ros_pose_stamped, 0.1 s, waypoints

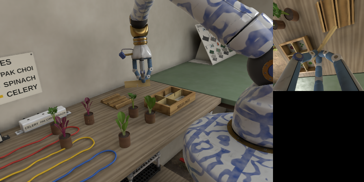R 559 -118 899, -11 6 -99, 67 -73 -12, 0, tips 0 -10 146, 6 4 146, -5 4 146. Base. Camera -25 502 1186, 66 -65 -37, -71 -70 -5
pose: {position: {x: 0.5593, y: -0.1185, z: 0.8994}, orientation: {x: -0.929, y: -0.364, z: 0.042, w: 0.049}}
gripper: {position: 0.0000}
thumb: {thumb_x: 0.0000, thumb_y: -0.0101, thumb_z: 0.1464}
index: {index_x: 0.0056, index_y: 0.0043, index_z: 0.1460}
middle: {middle_x: -0.0053, middle_y: 0.0043, middle_z: 0.1460}
base: {forward: 0.0000, left: 0.0000, turn_left: 0.000}

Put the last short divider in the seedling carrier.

pose: {position: {x: 0.5195, y: -0.1409, z: 0.8989}, orientation: {x: -0.963, y: -0.257, z: 0.048, w: 0.069}}
gripper: {position: 0.0084}
thumb: {thumb_x: 0.0000, thumb_y: 0.0062, thumb_z: 0.1368}
index: {index_x: -0.0125, index_y: -0.0073, index_z: 0.1319}
middle: {middle_x: 0.0137, middle_y: -0.0082, middle_z: 0.1317}
base: {forward: 0.0000, left: -0.0007, turn_left: 0.000}
